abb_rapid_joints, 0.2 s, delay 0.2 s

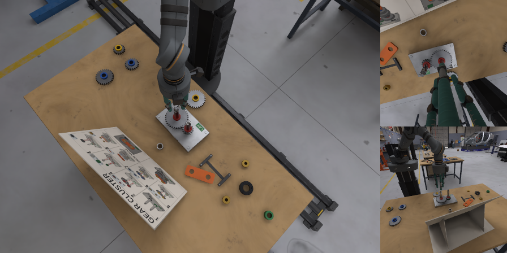R joints -33 -11 45 86 -15 57 0, 499 382 177, 0 0 -100, 48 -88 0, 42. Torso joints 886. Base. Camera 721 664 953, -24 -22 -94, -74 68 3
MoveAbsJ [-33.2,-10.6,45.3,86.2,-14.9,56.7,0.1], vmax, fine, tool0;
g_MoveTo 42.4;
Set_torso [885.6];
Set_base [0.0,0.0,0.0];

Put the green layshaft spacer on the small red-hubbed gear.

MoveAbsJ [-33.4,-10.5,45.9,85.3,-15.2,57.2,0.2], vmax, fine, tool0;
Set_base [0.0,8.2,0.0];
